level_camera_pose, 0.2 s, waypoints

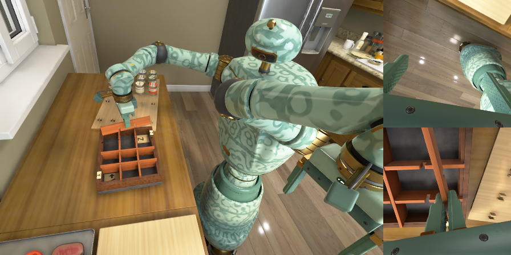R -195 545 653, 4 100 3, -47 -1 88, 5. L 254 311 175, 0 100 0, -40 0 91, 110. Base. Camera 649, 8 63 77, 99 -13 0
R451636413504600503453499588005 L563578294500600500460500591110 B500500500

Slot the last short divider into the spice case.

R453636406504600502467499594000
